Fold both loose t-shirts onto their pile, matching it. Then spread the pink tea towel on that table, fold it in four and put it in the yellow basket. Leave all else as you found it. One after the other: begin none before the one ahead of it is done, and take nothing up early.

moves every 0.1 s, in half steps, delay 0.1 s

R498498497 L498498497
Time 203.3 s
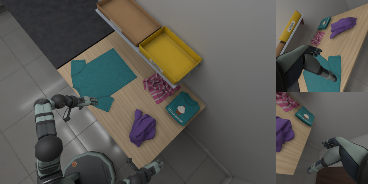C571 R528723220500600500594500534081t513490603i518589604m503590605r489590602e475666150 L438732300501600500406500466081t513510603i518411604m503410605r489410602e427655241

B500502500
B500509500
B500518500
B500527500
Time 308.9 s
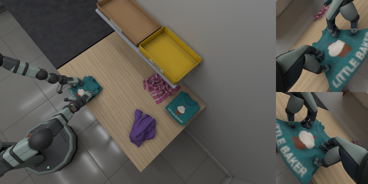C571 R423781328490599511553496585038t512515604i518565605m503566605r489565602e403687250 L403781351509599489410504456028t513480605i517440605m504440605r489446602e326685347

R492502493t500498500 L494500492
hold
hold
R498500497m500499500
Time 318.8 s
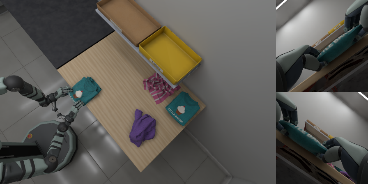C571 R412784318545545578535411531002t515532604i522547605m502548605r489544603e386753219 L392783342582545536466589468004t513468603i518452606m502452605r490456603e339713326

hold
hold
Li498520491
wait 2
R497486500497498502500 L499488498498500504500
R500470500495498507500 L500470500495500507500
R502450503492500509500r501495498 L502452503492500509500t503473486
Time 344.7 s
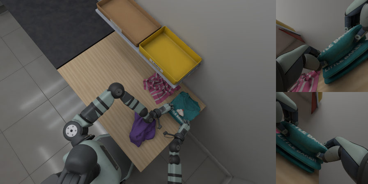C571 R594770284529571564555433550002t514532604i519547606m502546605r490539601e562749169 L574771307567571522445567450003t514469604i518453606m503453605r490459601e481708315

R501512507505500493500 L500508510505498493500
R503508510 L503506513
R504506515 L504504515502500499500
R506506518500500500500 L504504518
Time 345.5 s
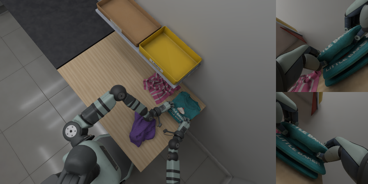C571 R596771288532568566552429547002t514533604i519547606m502546605r490538600e561751174 L576771311569568525448571452003t514468604i518453606m503453605r490459601e484708313

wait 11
R498500501497500500500 L498500504501500502500
R497496500i497480491 L497494502t503471485
R497494500t501523489i498485493m502492496r500502500 L497492502t502477490i499516493m501507496r500500499
R496492501t500510497i498493497m502497499r500506501 L496490501t500490497i499506497m501502498r500495500
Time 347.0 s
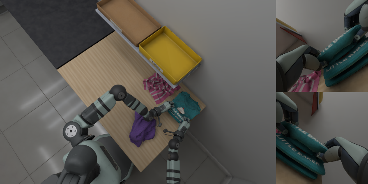C571 R596771288532568566552430548002t514532604i520547606m502546605r490539601e562750173 L576771312569568525447571453003t514469604i520453606m503453605r490459601e483707313

R497488500t498497500i498503499m501504500r500510501 L497488500t498502500i498497499m501497500r500493500
R498488501t498499500i498500499m501501499r500508501 L498488501t497500500i496499499m500499500r500493501
R498490501t498496500i499502499m500503499r500508501 L498490501t498504500i497497499m500497500r500492501
R498490501i499500499r500503501 L500492500i498498500r500496501
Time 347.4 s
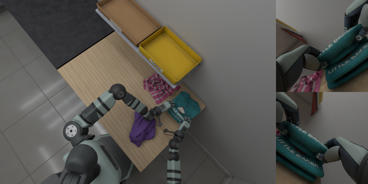C571 R596769288532569566552430548007t513530604i518550606m503549605r490548602e562750173 L576769312569568525448571452008t513471604i518450605m503450606r490452602e482706314

R500490500t499495500i499504500m500505500r500505500 L500492500t499506500i498495500m500495500r500495500
R501492502t499497500i500502500m500502500r500502500 L498492501t499503500i500498500m500498500r500498500
R500494503t500495500i500504500m500504500r500505500 L498492501t500504500i501496500m500496500r500496500
R498494501t500499500i500502500m500501500r500502500 L500494503t500501500i501499500m500499500r500498500
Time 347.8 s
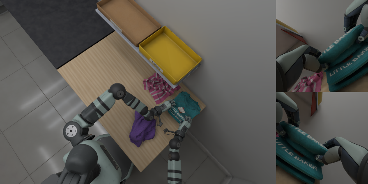C571 R596768289532568566553430548016t512524605i517553605m503553605r490553602e562749174 L576767312569568525448571453018t512476604i517446605m503446605r490446602e482705314

R500494500t501497500i500505500m500504500r500505500 L500494503t501504500i501496500m500496500r500495500
R501494502t500499500i500502500m500502500r500502500 L500494503t501501500i500499500m500498500r500498500
R500494503t500496500i500504500m500505500r500505500 L500494500t500504500i500496500m500495500r500496500
R498494501t500499500i500501500m500501500r500501500 L500496500t500501500i500499500m500499500r500499500
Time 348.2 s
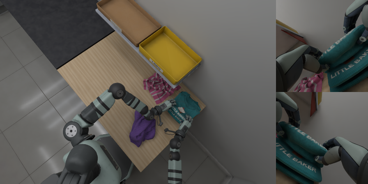C571 R596767289532568566553430548023t512522605i517557605m503557605r490558602e563748174 L577766312569568525448571453024t513479604i517443605m503442605r489442602e481705314

R498494501t500496500i500504500m500504500r500504500 L500496503t500504500i500496500m500496500r500496500
R500496503t500499500i500501500m500501500r500501500 L500496503t500501500i500499500m500499500r500499500
R500496503t500496500i500504500m500504500r500504500 Lt500504500i500496500m500496500r500496500
R498496501t500499500i500501500m500501500r500501500 L498496501t500501500i500499500m500499500r500499500
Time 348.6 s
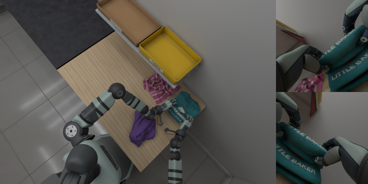C571 R597766289532568566553430548028t512519605i517559605m503560605r490560602e563748174 L577766313569568525448571453029t513482604i517440605m503440605r489440602e481705314

R498496501t500496500i500504500m500504500r500504500 L498496501t500504500i500495500m500496500r500496500
R500496500t500499500i500501500m500501500r500501500 L498496501t500501500i500499500m500499500r500499500
R498496501t500496500i500504500m500504500r500504500 L498496501t500504500i500496500m500496500r500496500
R498496501t500499500i500501500m500501500r500501500 Lt500501500i500499500m500499500r500499500
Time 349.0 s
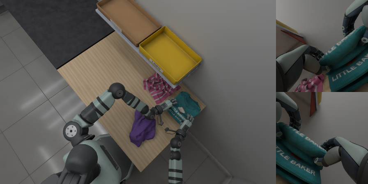C571 R597766289532568566553430548034t512516605i517562605m503563605r490563602e563748174 L577766313569568525448571452035t512485604i517437605m503437606r489436602e481705315

R497496500t500496500i500504500m500504500r500504500 L499496498t500504500i500496500m500496500r500496500
R497496500t500493500i500507500m500506500r500506500 Lt500507500i500493500m500494500r500493500
Rt500490500i500510500m500509500r500509500 L497498500t500510500i500490500m500491500r500490500
Rt501489500i500511500m500511500r500511500 Lt500510500i500490500m500490500r500490500
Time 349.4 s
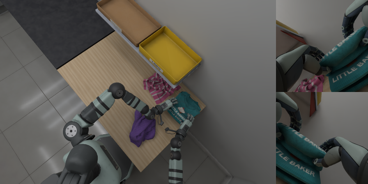C571 R597765290532568566553430548049t512509605i517570605m503570605r490570602e563748175 L577765313569568525448571452050t512492605i518429605m503429606r489429602e481705315

hold
hold
Rt500498500
R496498498t500498500i500501500m500501500r500501500e497508502 L496498498t500502500i500499500m500498500r500498500
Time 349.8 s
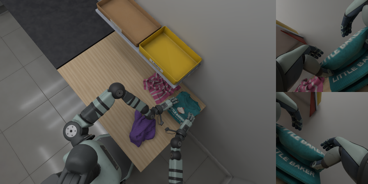C571 R597765290532568566553430548064t513501605i517578605m503578605r490578602e563748175 L577765313569568525448571452063t512499605i518423605m503423606r489422602e481705315

R489498493 L489498493
R480498485t500499500i500502500m500502500r500502500 L482496487t500502500i500498500
R473496476 L473494478r500499500
R468498469t500499500i500502500m500502500r500502500 L466496471t500502500i500498500m500498500r500498500
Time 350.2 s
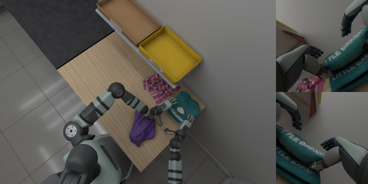C571 R594765287532568566553430548067t513499605i517579605m503579605r490580602e562748171 L574765310569568525448571452067t512501605i518421605m503421606r489421602e480704315

R465498469 L465496469
R466496471t500499500 L466496471
R469494474498500501500e494500477 L470494475500500503500
R471492477497500502500e497498480 L471492477498500504500
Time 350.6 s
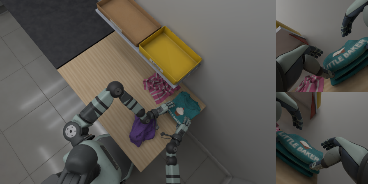C571 R588765281532568566553430548069t513498605i518580605m503580605r490581602e562748165 L568764305569568525447570452070t512502605i518420605m503419606r489419602e478703317

R475486481495500504500e499494483 L474488480497500502500
R476482483495500504500e502488483 L475482481497500502500
R477476480495500504500 L476476483497500505500
R478472482497500505500 L478472482497500505500
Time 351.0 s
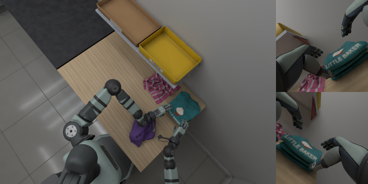C571 R583762277530571563555433550070t513498605i518581605m503580605r490581602e562745161 L563762300567571524445568451070t512502605i518420605m503419606r489419602e473707322

R479470483 L480470485497500502500
R483472485497500502500 L483472488497500502500
R487478490497500502500 L487478490497500502500
R489484493 L489484493
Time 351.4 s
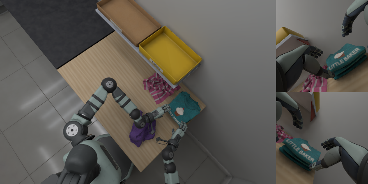C571 R579756273528573562556435551070t513498605i518581605m503580605r490581602e563741158 L559756297564573522443565449070t512502605i518420605m503419606r489419602e467717327

R493490495 L493488498
L496494498
hold
hold
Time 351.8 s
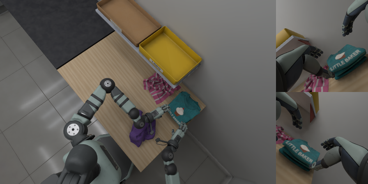C571 R578754272527574562557436552070t513498605i518581605m503580605r490581602e563740158 L558755296564574521443564449070t512502605i518420605m503419606r489419602e466719327

hold
R496492495496494501500 L492492499498504504500
R497484487491490502500t500501500i500498500m500499500r500499500 L482484499497508510500t500499500i500501500m500501500r500501500
R497478480488486502500t500503500 L472478504497514512500t501496501i500502501e459576510
R496476475485484504500t500508501i500495501m500497500r500497500 L467472506497516515500t500499500i500501500e476574499
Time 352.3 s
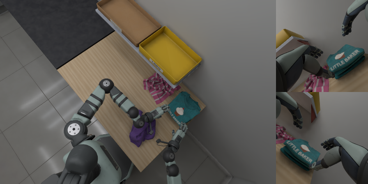C571 R578753270524577560555439557068t513499605i517579605m503580605r490580602e564735155 L556753296561577518438561451069t512502605i518420605m503420606r489419602e461729329

R496474470482482504500t500502500i500499500r500498500 L462470507498518517500t500498500i500501500r500501500e491548492
R497472464481478505500t500504500i500497500 L458472505496520521500t500493501i500504500m500502500e498494504
R493474462479476506500t500499499i500500499m500498500r500498500 L454474503496522524500t500499500i500501500r500502500e488446520
R490474459477476506500t500503500i500498500m500498500 L448476503497524525500t500498500m500501500e467424529
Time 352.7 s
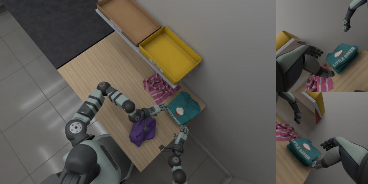C571 R577747263512585552547449572060t513504605i517576606m503577605r490578602e563725150 L548748296552585506423550459062t513497605i518423606m503421606r489420602e458730330

R486480460475474504500t500499500i500499500m500499500r500499500 L447484501498526527500t500504499r500500499e456428528
R483484460477472503500m500499500r500498500 L446490500500526526500t500501500r500501500e454444519
R480488459479470499500t500499500r500497500 L448496495501526524500t500495500i500503500m500502500e457456516
R478488456481468495500t500505500i500497500m500498500r500498500 L448502493505528522500t500501500i500499500m501500500e457462514
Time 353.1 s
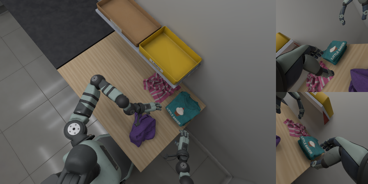C571 R574744254501593538532464587059t513504605i517575605m503576605r490576602e562719147 L536745296535594497409533475064t512499605i518423606m503422606r489422602e448717334

R475490456482468494500t500499500i500499500m500499500 L447506491506528521500t500496500i500502500m500501500r500501500e453464509
R472492456482468494500t500499500r500499500 L446508490506528521500t500502500i500499500e463464504
R470492455482468494500t500506500i500496500m500497500r500498500 L444510488506526521500t500499500r500501500e470478504
R467494455482468494500t500499500i500499500m500499500r500499500 L444516488506526521500t500494500i500503500m500503500e473480501
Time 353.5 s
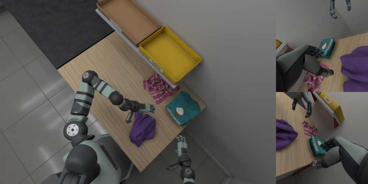C571 R568742243497597523506477597055t513505605i517573605m503574605r490574602e561716144 L523747293517598496402517498061t512497605i518423606m503423606r489423602e440710336

R466496458482470494500t500502500i500498500m500497500r500498500 L447522488508526519500t500501500i500501500m500501500r500501500e473480501
R468496459483472495500t500503500i500497500 L452522487506524518500t500498500i500502500m500502500
R471496467486476496500t500510500i500494500m500497500r500498500 L459520487504520515500t500503500i500499500m500500499
R476498473490482497500t500499500i501500500m500499500e498488497 L467518491504516512500
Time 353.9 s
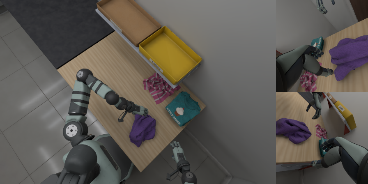C571 R562741234497599513487487598050t513508605i517570605m503572605r490572602e560713143 L513751291505600498401505514057t512495605i518425606m503425606r489424602e435707336

R484498482493488498500t500498500i500502500e497486500 L478512495503510508500m500499500
Ri500503500 L489506496
R496500498 Lt500501499
hold
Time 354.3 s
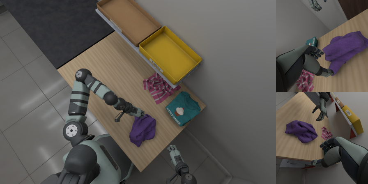C571 R559741231498600508479491597050t513508605i518570605m503571605r490571602e560712142 L509754290500600500402500520060t512497605i518424606m503424605r489424602e434708336

hold
L501508502498500501500t500499500i500498500
L502520503t500499500i500499500m500501500r500501500
L504532505496500501500i500501499
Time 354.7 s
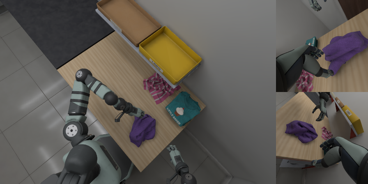C571 R559741231498600508479491597050t513508605i518571605m503571605r490571602e560712142 L510756290500600499402500520060t512496604i518423606m503424605r489424602e435709336

L504540505494500502500i500500499
L502548506494500502500t500499500i500499500
L504554505494500499500t500500501i500501500
L502556503494500499500t500501500
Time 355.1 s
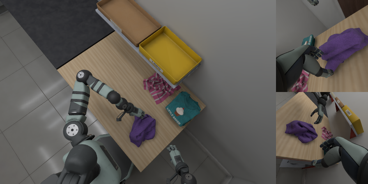C571 R560741231498600508479491597050t513508605i518571605m503571605r490571602e560712142 L511766292499600495402500520059t513496605i518424605m503425605r489424602e433715337

L498554501t500501500e496540498
L497552500
L498546497500500500500
L497534500
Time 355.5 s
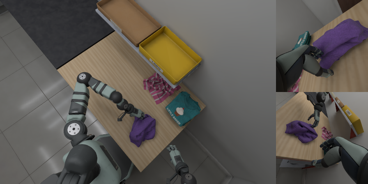C571 R559741231498600508479491597050t513508605i518571605m503571605r490571602e560712142 L511777292498600493402500521059t512497605i518425605m503425605r489424602e432723337

L497524500t500499500
L497514500
hold
hold
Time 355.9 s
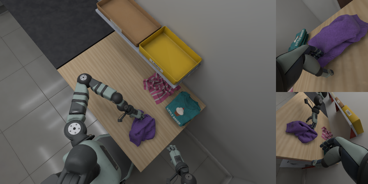C571 R559741231498600508479491597050t513508605i518571605m503571605r490571602e560712142 L511781292498600493402500521058t512496605i518425605m503425605r489424602e432724336

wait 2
Li500500501
L499494498t500498500i500502500r500503500
L497484500499502498500t500494500i500505500m500502500r500507500
L497474500498504494500t500498500i500502500m500503500r500502500
L496472501498506491500t500496500i500502500m500502500r500503500
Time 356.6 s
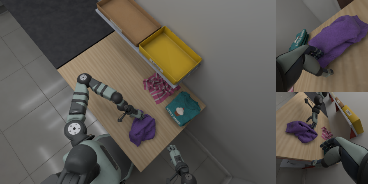C571 R560741231498600508479491597050t513508605i518571605m503571605r490571602e560712142 L511779292499600493402501521053t513493605i518428605m503426605r489429602e430723337

L491480505499504493500t501488499i500507500m500504500r500504500
L483494511t500498500i500503500m500503500r500503500
L483508511t500499500i500503500m500505500r500503500
L491522505t500495500i500504500m500502500r500504500
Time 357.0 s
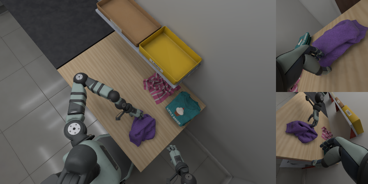C571 R559741231498600508479491597050t513508605i518571605m503571605r490571602e560712142 L509777294503600492403505524044t513488604i518433605m503430605r490432602e425722336

L502526499t501484497i500509499m500504499r500505500
L506524498t500501500i500501500m500501500r500500499
L505516496i500497500m500501500r500498500
hold
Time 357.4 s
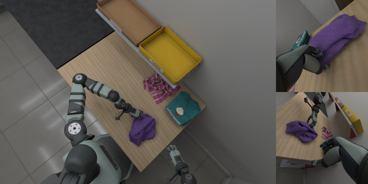C571 R560741231498600508479491597050t513508605i518571605m503571605r490571602e560712142 L510782293503600492403505524037t513484604i518436605m503433605r490434602e425725336

L499502498i500497500
Li500498500
Lt500501500i500498500
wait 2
L500498497
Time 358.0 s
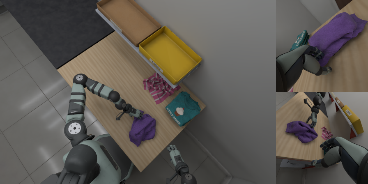C571 R559741231498600508479491597050t513508605i518571605m503571605r490571602e560712142 L510782293503600492403505524042t513488604i518433605m503433605r490433602e426725336

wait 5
Li500500501
L499500498t500498500i500502500m500502500r500502500
L499502498t500495500m500501500r500505500
L502502499t500499500r500501500
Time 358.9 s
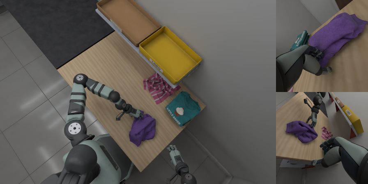C571 R559741231498600508479491597050t513508605i518571605m503571605r490571602e560712142 L510782293503600492403505524039t513486604i517435605m503434605r490435602e426725336

L502500499t500498500i500503500m500503500r500502500
L502500499t500494499i500504500m500502500r500504500
L502500499t500499500i500501500m500501500r500501500
L502500499t500498500i500502500m500503500r500503500
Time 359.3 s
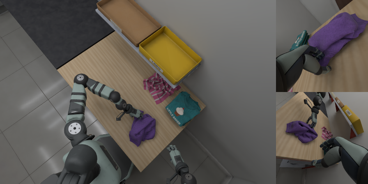C571 R559741231498600508479491597050t513508605i518571605m503571605r490571602e560712142 L511782293503600492403505524033t513482604i517438605m503436605r490438602e427725336

L500500497t500498500i500504500m500505500r500503500
L500498497t500496500i500505500r500505500
L502498499t500496500i500505500m500505500
L502500499t500497500i500505500m500505500r500504500
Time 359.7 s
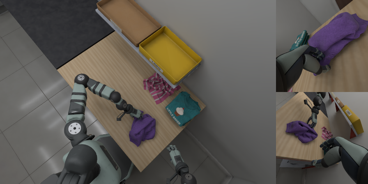C571 R559741231498600508479491597050t513508605i518571605m503571605r490571602e560712142 L511782293503600492403505524025t513479604i517442605m503441605r490443602e428725336

L502500499t500497500m500505500
L502500499t500496500i500505500m500505500r500504500
L502502499
L502502499t500496500i500504500m500504500r500504500
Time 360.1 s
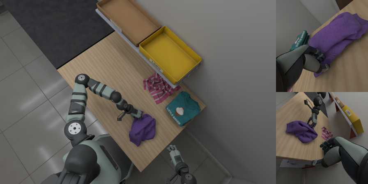C571 R559741231498600508479491597050t513508605i518571605m503571605r490571602e560712142 L512782293503600492403505524017t513476604i517447605m503447605r490446602e429725336

Lt500496500
L502500499i500504500m500504500r500504500
L502502499t499496500
L502502499t499496500i500506500m500505500r500505500
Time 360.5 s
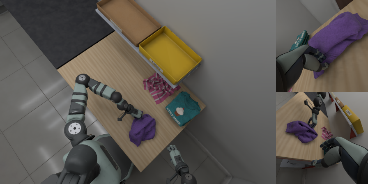C571 R559741231498600508479491597050t513508605i518571605m503571605r490571602e560712142 L513782292503600492403505524009t513472604i517450606m503450605r490451602e429725336

Lt500496500i500506500m500505500r500505500
L499502498t500495500i500506500m500505500r500505500
L499502498t500495500i500507499m500506500r500505500
Lt500493500i500508498m500506500r500506500
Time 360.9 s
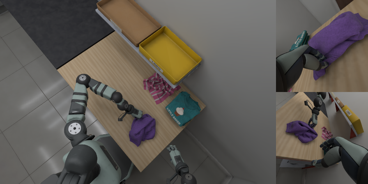C571 R560741231498600508479491597050t513508605i518571605m503571605r490571602e560712142 L513783292503600492403505524002t513470605i518455606m503455606r490456602e430726336

Lm500506500
Lt501483494i499510496m501505497
Lt503471488i498516493m501508495
L497502500t505463480i497522489m501511493
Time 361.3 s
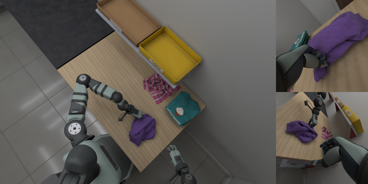C571 R559741231498600508479491597050t513508605i518571605m503571605r490571602e560712142 L514783292503600492403505524000t512469606i518457606m503459606r490461603e430726336

hold
hold
hold
L496492501
L494482502
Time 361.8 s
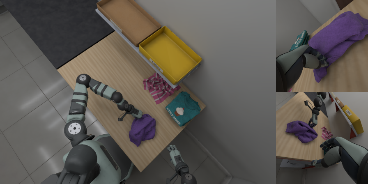C571 R559741231498600508479491597050t513508605i518571605m503571605r490571602e560712142 L513782292503600492403505524000t513469606i518458605m504459606r490461602e430725336

L494468502
L494460505
L492452509500498500500
L489448509500496500500
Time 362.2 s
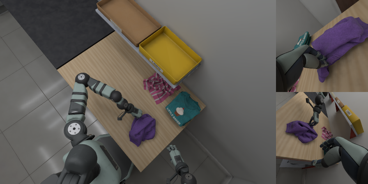C571 R559741231498600508479491597050t513508605i518571605m503571605r490571602e560712142 L512776293503600492403505523000t513469606i518458606m504459606r490461602e428720337

L487446510500494500500
L487448513500492500500
L486448514500490500500
L486450514500490500500
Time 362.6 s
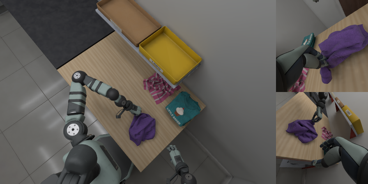C571 R559741231498600508479491597050t513508605i518571605m503571605r490571602e560712142 L510763296504600492402505517000t513469606i518458606m504459606r490461602e425714337

L486454514500492500500e484484500
L487460513500492500500e487488500
L489468512500494500500e487488500
L491476507500496500500e492490499
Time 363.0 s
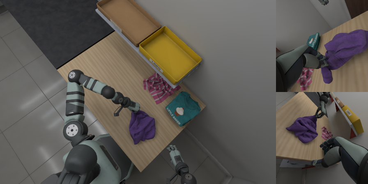C571 R559741231498600508479491597050t513508605i518571605m503571605r490571602e560712142 L507754299504600492401505512000t513469606i518458606m504459606r490461602e422710336

L494488505e497498500
hold
L499500498
hold
